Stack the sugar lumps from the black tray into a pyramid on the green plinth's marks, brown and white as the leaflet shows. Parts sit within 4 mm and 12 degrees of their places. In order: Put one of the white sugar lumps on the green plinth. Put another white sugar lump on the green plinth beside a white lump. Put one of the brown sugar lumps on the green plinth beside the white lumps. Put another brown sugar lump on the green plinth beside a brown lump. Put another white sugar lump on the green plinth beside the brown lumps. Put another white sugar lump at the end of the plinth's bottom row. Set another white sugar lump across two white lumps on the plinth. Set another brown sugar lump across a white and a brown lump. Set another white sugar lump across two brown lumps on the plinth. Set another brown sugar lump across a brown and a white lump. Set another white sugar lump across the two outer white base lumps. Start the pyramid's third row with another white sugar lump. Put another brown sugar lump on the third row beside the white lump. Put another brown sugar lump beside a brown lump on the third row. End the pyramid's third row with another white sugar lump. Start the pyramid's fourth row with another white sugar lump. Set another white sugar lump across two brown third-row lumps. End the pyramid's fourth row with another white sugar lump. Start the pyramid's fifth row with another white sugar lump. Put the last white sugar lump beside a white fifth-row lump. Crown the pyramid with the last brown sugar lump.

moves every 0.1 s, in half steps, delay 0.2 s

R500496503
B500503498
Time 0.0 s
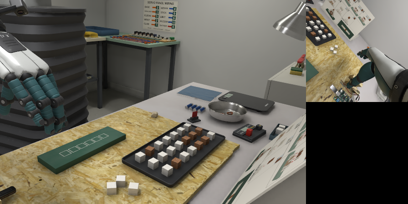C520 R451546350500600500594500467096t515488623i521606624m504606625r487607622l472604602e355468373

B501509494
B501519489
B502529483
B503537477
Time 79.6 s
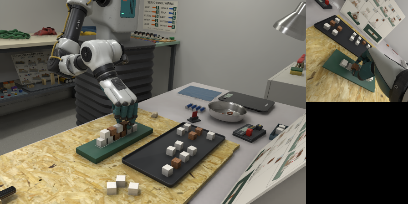C520 R484583424500600500579500439013t515528624i516565626m507545564r490543558l478541552e417557498

R532454483500498500500m500499504l501498503
R563460467500494500500m500499504r500500502
R588480453502492501500l501499503
R600500447502490501500m499500502r500500502
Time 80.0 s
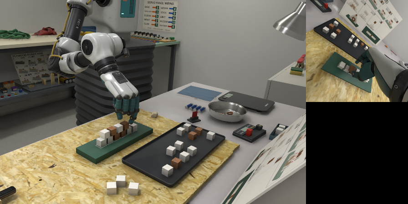C520 R486577423500600499580499440015t515525624i515568626m507542570r490541563l478540556e420556496

R603516447500490500500m499501502
R595524451498490499500r500499501l500501501
R579528461m500501501r500499501
R558530470497496500500
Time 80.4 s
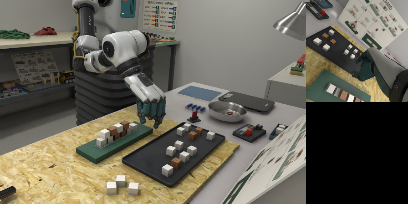C520 R505576412500600501583501445015t515525624i515568626m506543573r490541565l479538558e446551489

R535530482
R515526494
R503514500
R499504502
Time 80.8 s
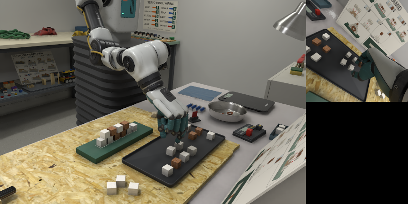C520 R518583406500600501586501448015t515525624i515568626m506543574r490540566l479539559e460542486

hold
hold
hold
R500510503
R500522503
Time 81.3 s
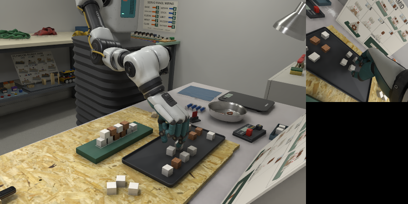C520 R519585405500600501585500448015t515525624i515568626m506543574r490540566l479539559e460542486

R499526504
R500520503
R499510504
hold
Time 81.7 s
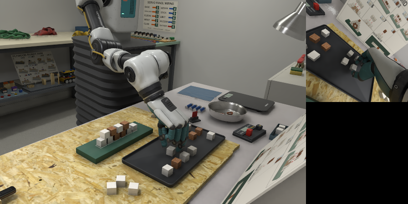C520 R519589405500600501585500448015t515525624i515568626m506543574r490540566l479539559e461542487

hold
R500498503t500505500i500493500
hold
R502498501t500505500
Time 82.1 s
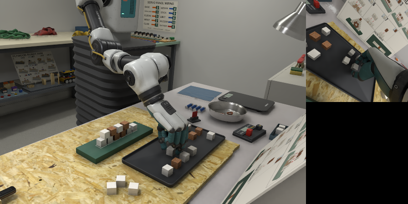C520 R519591405500600501585500448015t515526624i515568626m506543574r490540566l479539559e461542487

Rt500501500i500496499
Rt500505499i501493498m500500499r500500499
R499494504t501509497i502489496m500500497r500500497l500500498
R499482504t501511497i502489497l501500497
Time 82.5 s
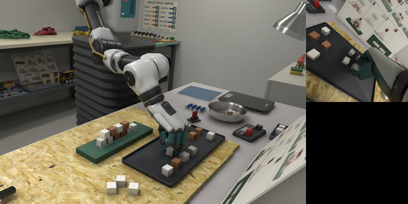C520 R519591405500600500585500448008t515529625i515562626m506543574r490540566l479539559e461542487

R496466505t501511497i502489497m500500497r500500497
R487446513t501512497m500500497r500500497l501501498
R473434524499504502500m500500497l501500498
R451436540499506502500t501511497m500500497r500500497l500500498
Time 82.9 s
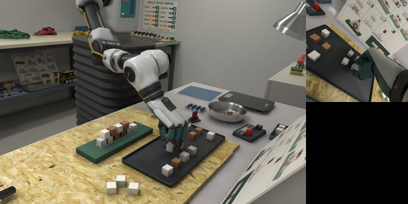C520 R518587405500600500585500448007t515530624i516560626m506544571r490540563l479539556e460542487

R434448555500508500500t501509498i501491497m500500497l500500498
R421462565500508500500t501508498i501492497m500500497r500501497l500500498
R419468568500508500500t501507498i500493498m500500497l500501498
R424478564502508501500t501507498
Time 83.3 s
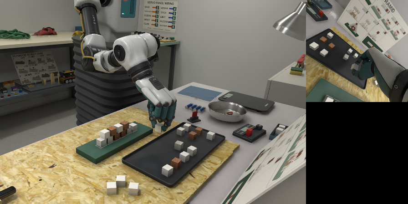C520 R508576414500600499583499444007t515530624i516560626m506544567r490540560l479540554e451550490

R429486558502508501500t501508498i501493498m500501498r500501499l500501499
R441498550i501492498r500501499
R454506540
R473514524r500501499
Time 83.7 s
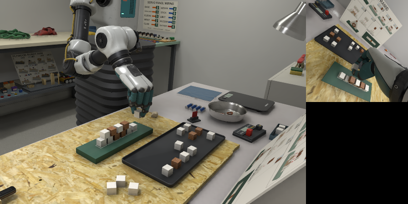C520 R493573426500600499580499440007t515530624i515560626m506544565r490541558l478541552e432557496

R487516513
R497510503t501506499i501494498r500501500
R500502503t501505499m500499501r500500501l500500501
R500498503500502500500i501495498m500499502r500500502
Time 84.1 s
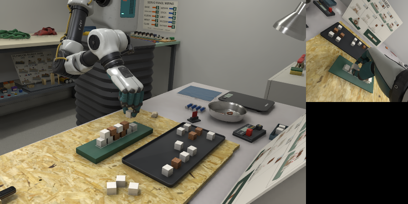C520 R488576430500600499580500440008t515530624i515560626m506545564r490542557l478541552e421559499

R500496503l501500502
Rt501507498i501494498m500500502
Rt501510497i501491497m500501500l501500500
R500502503t501513497i501489497m500501498r499500498l500500498
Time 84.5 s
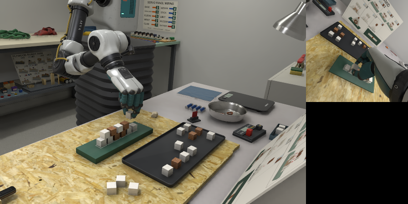C520 R488576430500600499579500439008t515529624i516560625m506544566r490542559l479541553e421559500

R502512501t501512497i502488497r499501498
R502520501501500498500m500500498l500501498
R502524501t501510497m500500498r500501498
R499522502t500508498i501491497
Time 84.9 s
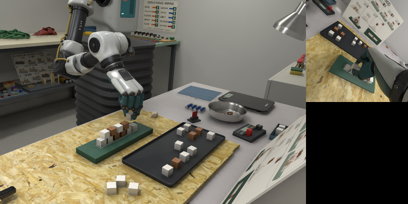C520 R488578430500600500579500439007t515531624i516560626m507545564r490543557l478541552e421559500

R500516503t500506499i500493498r500500499
R502508501t500504499i500495498m500499502r500499501l500499501
Rt501504499i501496499m500499503r500499503l500499502
Rt501503499i501497499m500499504r500499504l501499503
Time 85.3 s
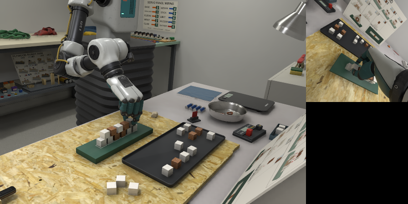C520 R488583429500600500579500439008t515530625i515560626m507545563r490543556l478542551e421560502

Rt501504499m500500504r500499504l501499503
Rt500507498i500494498r500499502
Rt501510498i501492498m499500500r500500499l501500500
Rt501512497i501490497m500500497r500501497l500501498
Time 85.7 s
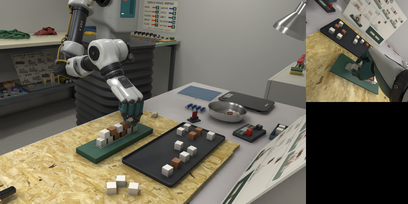C520 R488583429500600500579500439008t516529624i516560626m507544568r490541560l479540554e422560502

Rt501505499i501495499m500500499r500500499l500500499
R500496503t500499500i501500500m500500501r500500501l500500501
Rt500497500i500502500m500500502
Rt500495500i500504500
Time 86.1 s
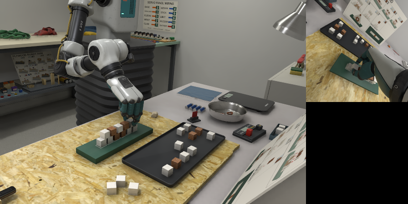C520 R488583429500600500579500439007t516530624i516560626m507544566r490542559l479541553e422560502

R500494503t500495500i499505500
R500492503t500497500i499506500m500500501r500499501
R500484503t500501500m500500502r500500502l500500502
R500472503r500500502
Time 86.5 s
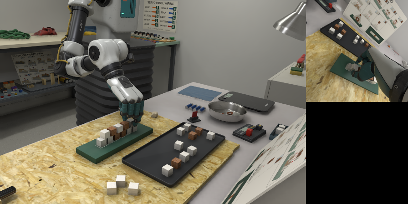C520 R488583429500600500579500439015t515525624i516565626m507544568r490542560l479540555e422560502

R513460497500498500500m500500502r500500502
R533454488500494500500m500500502r500500502l500500502
R559462476500492500500m500500502r500500502
R581480468500490500500m500500502r500500502
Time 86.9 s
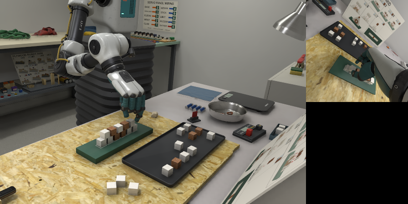C520 R490577429500600500580500440015t516526624i515568626m507544570r490541563l478540557e422559500

R593498462500488500500m500500502
R596510462499488502500r500499501l500499501
R592516464497488500500m500500502r500499501
R583520468497490500500
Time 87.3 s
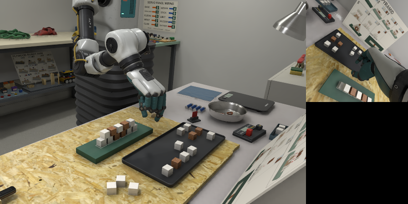C520 R506575422500600501584500446015t516526624i515568626m507544573r490541565l478540558e442556496

R568524473498492499500l501500501
R553528479498494499500
R534528487
R516522493
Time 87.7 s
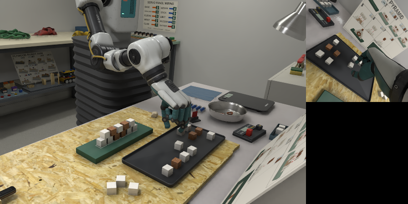C520 R522580415500600501588501452015t516526624i515568626m507544574r490540566l478539559e459548492

R506514499
hold
R499500504
hold
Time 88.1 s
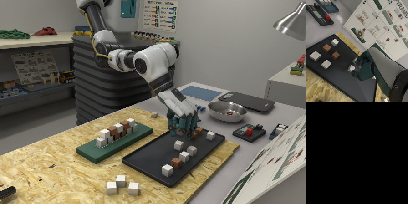C520 R525584413500600500588500452015t516526624i515568626m507544574r490540566l479540560e463545491

hold
R499510502
R499524502
R497530503500502500500
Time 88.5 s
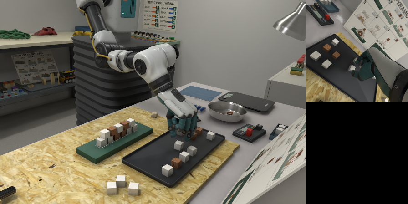C520 R525585414500600500588500452015t516526624i515568626m507544574r490540566l479540560e463545491

R499522502
R499510502
hold
R500496503
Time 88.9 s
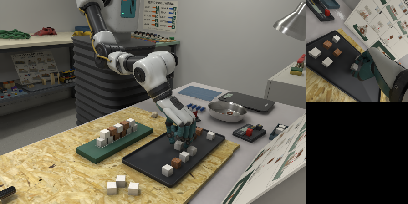C520 R525591413500600500587500452015t516526624i515568626m507544574r490540566l479540560e463546492

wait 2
Rt499505500i500493500
R500498503
hold
Rt500501500i500496499
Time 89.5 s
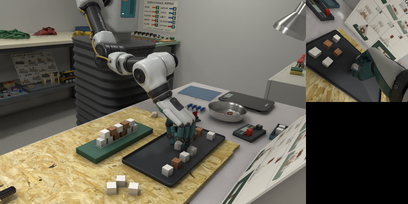C520 R525591413500600500587500451011t515528624i515565626m507544574r490540566l479540560e463546492

Rt501505499i501492498m500500499r500500499l500500499
R500494503t501510497i502488496m500500497r500500497l500500497
R500482503t501511496
R499464502t501512497i502489497m500500497r500500497
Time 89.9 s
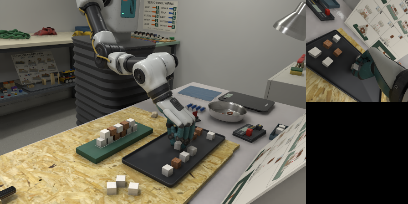C520 R525591413500600500587500451007t515530625i515561626m507544574r490540565l479540559e463546492

R483442502499502502500t501512497m500500497r500500497l501501498
R463430501499504502500i502489497m500500497l501501498
R438432501500508500500m500500497r500500497l501501498
R415442500500508500500t501509498i501490497m500500497r500500497l500500498
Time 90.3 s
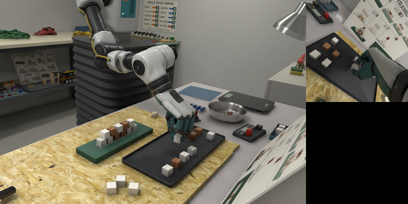C520 R523584413500600500587500451006t515531624i516561626m507544570r490540562l479540556e462546492

R400454499502508501500t501507498i501492497m500500497l500500498
R396462498502508501500t501506499i501493498m500500497r500501498l500500498
R393468498500510500500t501505499i501494499
R395472499500510500500t501507498i501493498r499502500
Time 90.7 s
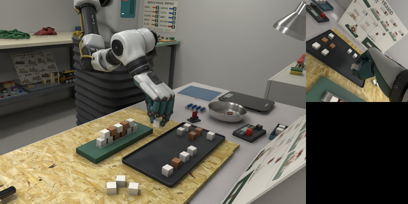C520 R506573413500600499584500446007t515531624i516561626m507544566r490540559l479541553e449550490

R400476499502508501500
R408480499502506501500t500506498i500495498m500500501l500500501
R423492499501504498500t500505499m500500502r500500501
R438502501500504500500t501509498i501492498
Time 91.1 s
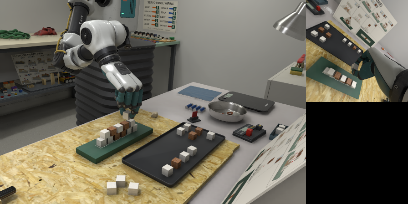C520 R485568412499600499581500441007t515530624i516561626m507544565r490542558l479541553e427550487

R463512501t502511497i502489497m500500499r500500499l500500499
R483514502t502512497i502488497r500501498l500501498
R496510502t501511497m500500497
Rt500509498i501490497m499501498r500501498
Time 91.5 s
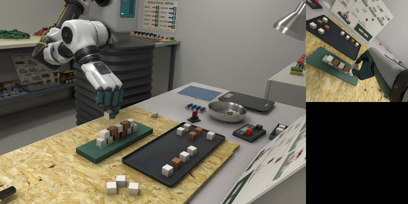C520 R475570412499600499579500439006t515531624i516561626m507544566r490542559l478541553e410546486

Rt500508498i501492497
Rt501506499i501494498
Rt501505499i501496499m500499502r500499501l501499501
R500502503m500499503r500499503l501499502
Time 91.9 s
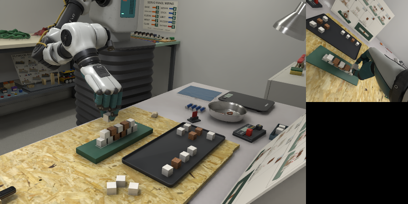C520 R474571411499600500579500439007t515530624i515560626m506545563r490543556l478542551e409546487

R500512503t500506498i500494498
R500522503501500498500i500494498m500500502
R500526503t500505499i500495499l500500501
R500522503t501507498i501493498
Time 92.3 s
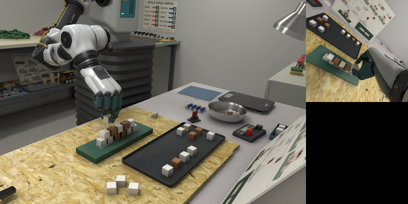C520 R474573412499600500579500439007t515530624i515561626m506544566r490542559l479541553e409547487

R500516503t501512497i502489496m500500499r500500499
R500508503t501511497i502489496m500501498r500501498l500501498
Rt501510497i502490497r500501497
Rt501512497i501489497m500501498
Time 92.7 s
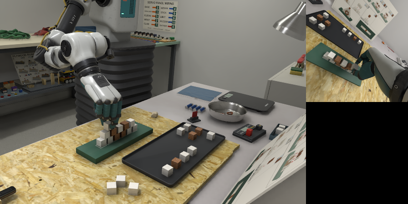C520 R474578412500600500579500439006t515531624i516561625m506544566r490542559l478541554e410548489

Rm500500498l500500499
Ri501488497
Rt501509498i501491498
Rt500503499i500497499m500500501
R500496503t500499500i500501500
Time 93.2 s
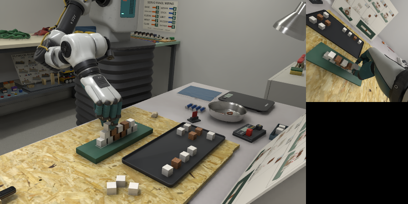C520 R474578412500600500579500439007t515531624i515561626m506545563r490543557l478541551e410548489

Rt500497500i500503500
R500494500t500495500i499505500
R500492500t500495500i499507499m500500502r500499502l500500503
R500488503t500498500i500505499m500497505r500498507l501499503
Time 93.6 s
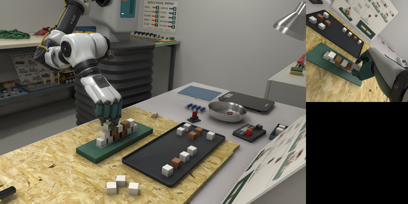C520 R474578412500600500579500439010t515529624i515563626m506545564r490543557l478541551e410548489

R502476504i500502500m500499504r500498506l501497504
R505464504l501498504
R528456510m500500502r500500502l500500503
R556456520m500500502r500500502l500501503
